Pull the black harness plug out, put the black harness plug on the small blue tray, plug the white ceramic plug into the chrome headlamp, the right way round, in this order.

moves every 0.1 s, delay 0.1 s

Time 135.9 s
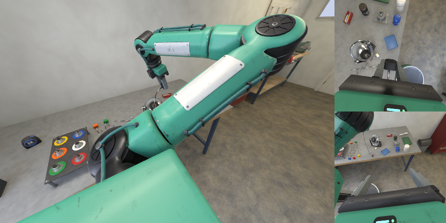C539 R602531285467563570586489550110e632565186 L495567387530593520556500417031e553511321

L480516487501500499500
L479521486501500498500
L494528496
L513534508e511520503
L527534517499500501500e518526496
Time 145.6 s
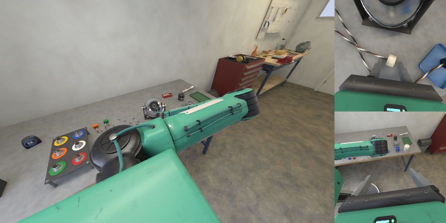C539 R602532285467563570586489550110e632565186 L486650394491584553598500518046e562555331

L498480496498508501500
L497485498496513502500
L496492499495516502500
L496496500495517501503
L496497501495518501500
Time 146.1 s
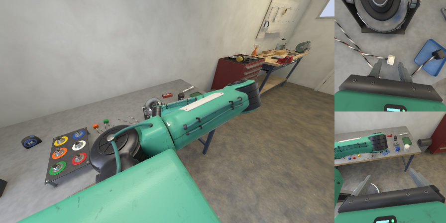C539 R602532285467563570586489550110e632566186 L485642393498587550600502500046e560549333

L496496501496518501500
L495496500497518501500
L496496500497518501500
L496496500497518500500
L496496500497518500503
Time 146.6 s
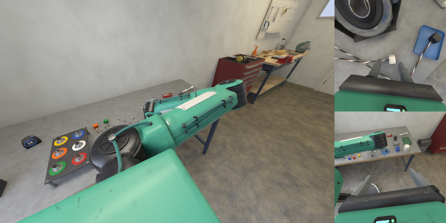C539 R602532285467563570586489550110e632566186 L483641393512590541594503466049e556552341

L496496500498518500500
L496496499499519499500
L496496499499519498500
L496496500499518498500
L495495500500518498500
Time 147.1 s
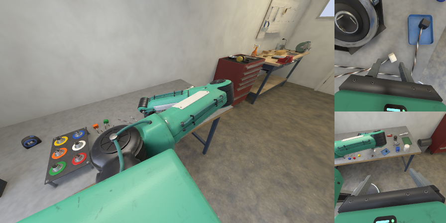C539 R602532285467563570586489550110e632566186 L482639393526592531576500435052e550556350

L496495499500518498500
L496496499501518498500
L496495500501518497500
L496495500501518497500
L496496499502518497500
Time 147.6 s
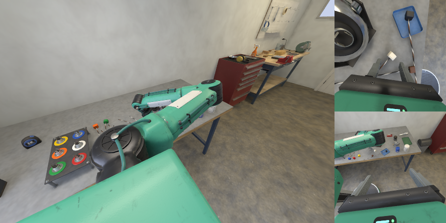C539 R602532285467563570586489550110e632566186 L480637394538590520550498413052e543559357

Re500500501 L497497499503518496500e486497513
L499504499502516496500e485490513
L503514500501512497500
L505518500501507498500
L505514500501503499500
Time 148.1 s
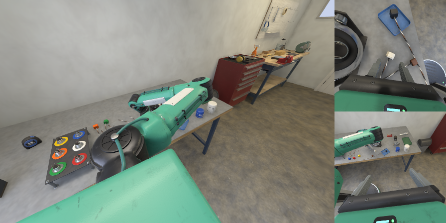C539 R602532285467563570586489550110e632566185 L480641394549587509520499402052e536561364

L503508500
L501503498
L500500498
hold
hold
